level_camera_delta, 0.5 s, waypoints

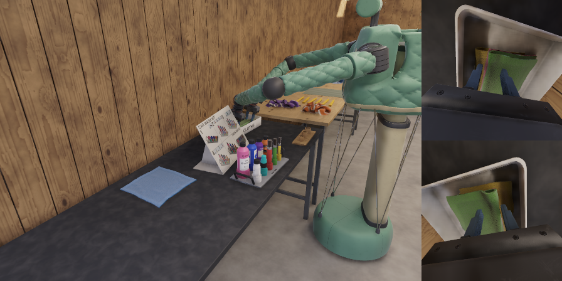R 263 712 2057, -17 97 15, 74 23 -63, 40. L 136 713 1905, -17 97 15, -74 -23 63, 40. Base. Camera 774, -2 39 92, 100 5 0

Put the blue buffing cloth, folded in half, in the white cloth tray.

R503496498500499500500 L503495498500500500501 B500500500
